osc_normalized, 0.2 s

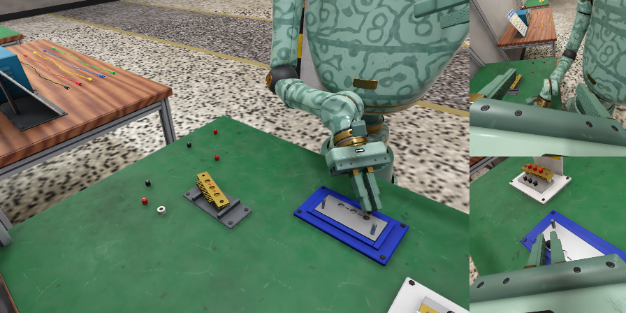R 481 86 49, 65 49 -58, 60 -80 -1, 11. L 376 107 375, -22 -89 -40, -89 35 -30, 110. Camera 977 81 489, -70 -42 -58, -48 88 -6

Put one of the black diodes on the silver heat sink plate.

[0.004, -0.004, 0.003, 0.002, -0.013, 0.001, 1.00, 0.000, 0.000, 0.000, 0.000, 0.000, 0.000, -1.00]
